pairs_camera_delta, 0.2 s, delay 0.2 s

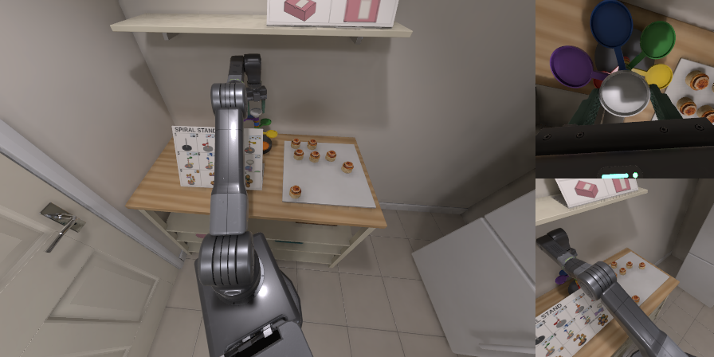R -63 -358 953, 0 64 77, 96 -20 17, 68. Base. Head -24 50. Camera 1578, 0 -64 -77

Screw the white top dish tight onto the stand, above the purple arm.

position x=+0 y=+0 z=+0 rotation rx=-0.1 ry=-2.6 rz=-3.1 grip=+11 | base forward=+0 left=+0 turn_left=+0.0 | head pan=-0.1 tilt=-0.1
